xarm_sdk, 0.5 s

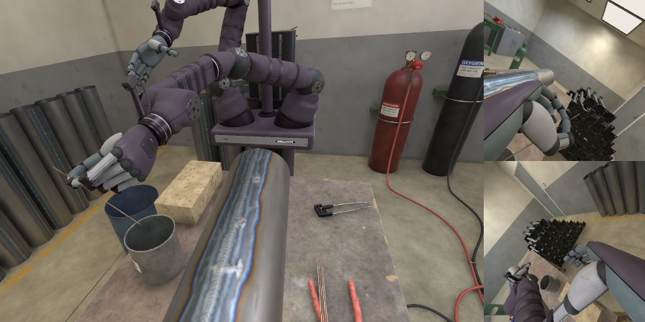R 451 -238 378, 72 61 -33, 51 -79 -34, 114, tips 15 -24 137, 21 109 141, 4 109 141, -13 110 136, -28 111 118. L 879 -153 274, 64 -70 -30, -75 -66 -6, 0, tips 17 -34 121, 18 -45 123, 7 -36 68, -9 -36 59, -23 -34 54. Camera 1103 210 474, -82 -26 -51, -26 96 -8
right.set_servo_cartesian([451.4, -238.2, 378.4, -134.1, -61.7, -9.3])
right.set_gripper_position(850)
right.move_thumb(15.1, -24.4, 137.4)
right.move_index(21.1, 109.2, 140.6)
right.move_middle(3.9, 109.5, 140.5)
right.move_ring(-12.6, 110.0, 135.9)
right.move_little(-28.1, 111.1, 118.2)
left.set_servo_cartesian([878.5, -153.5, 273.6, -169.0, -72.1, -59.0])
left.set_gripper_position(0)
left.move_thumb(17.3, -34.2, 121.4)
left.move_index(18.1, -45.5, 122.9)
left.move_middle(6.8, -36.4, 67.9)
left.move_ring(-9.1, -35.8, 59.1)
left.move_little(-22.9, -34.5, 53.9)

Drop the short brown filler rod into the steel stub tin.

right.set_servo_cartesian([450.9, -237.7, 378.7, -134.2, -61.8, -9.2])
left.set_servo_cartesian([878.7, -155.9, 267.8, -167.2, -73.8, -59.8])
left.move_thumb(17.2, -36.7, 120.3)
left.move_index(18.1, -43.5, 120.9)
left.move_middle(6.8, -36.4, 70.9)
left.move_ring(-9.1, -34.2, 62.5)
left.move_little(-22.9, -34.0, 55.4)
